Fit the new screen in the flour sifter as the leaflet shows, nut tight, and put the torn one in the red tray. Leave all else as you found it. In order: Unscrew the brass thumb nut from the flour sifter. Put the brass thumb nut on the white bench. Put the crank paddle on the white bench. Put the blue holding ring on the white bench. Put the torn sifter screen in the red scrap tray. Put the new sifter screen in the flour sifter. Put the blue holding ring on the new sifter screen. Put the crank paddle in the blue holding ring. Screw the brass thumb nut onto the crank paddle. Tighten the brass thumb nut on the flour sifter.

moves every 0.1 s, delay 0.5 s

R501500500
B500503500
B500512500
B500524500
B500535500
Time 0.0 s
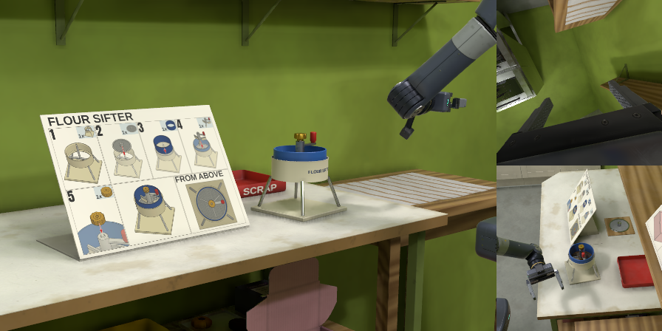C509 R624533714555508583417495555110e646464650

B500545500
B499553500
B499560500
B500563500
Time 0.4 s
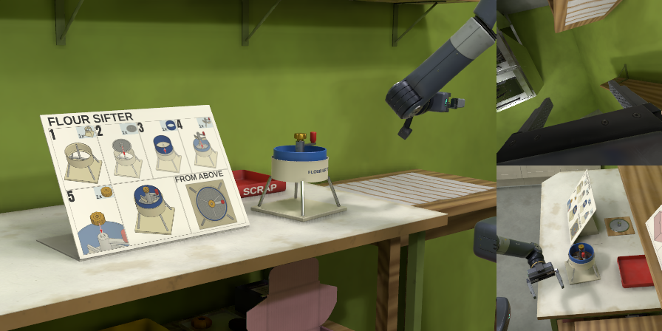C509 R622533712555508583417495555110e644464649

B500565499
B500564499
B500563500
B500556500
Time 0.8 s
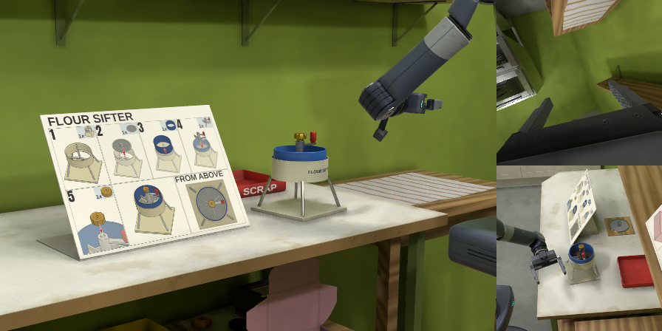C509 R603533702555508583417495555110e628464640

B499551500
B499541500
B500531500
B500519500
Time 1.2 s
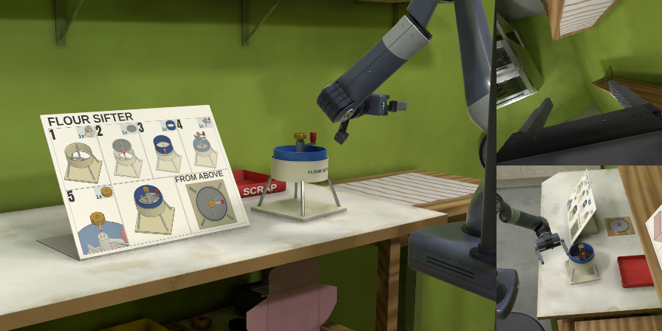C509 R579533688555507583417495555110e603464626

hold
hold
hold
hold
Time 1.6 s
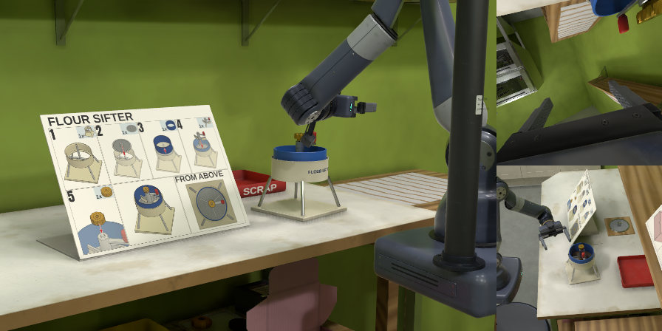C509 R561533678555508583417495555110e584464615

hold
hold
hold
R503501501500502504460
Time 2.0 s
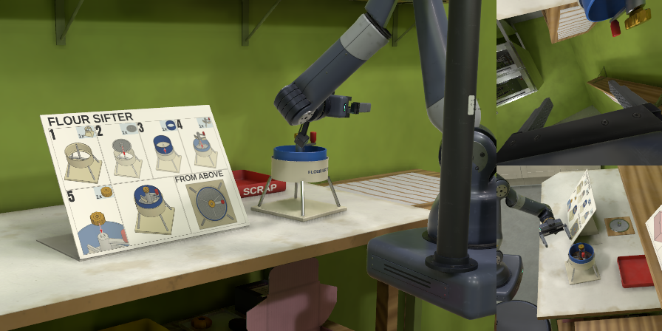C509 R559533676555508583417495555110e580464613

R505502502500505509460
R506502502501507513460
R506503502501507514460
R506503502501508515460
R506503502502509516462
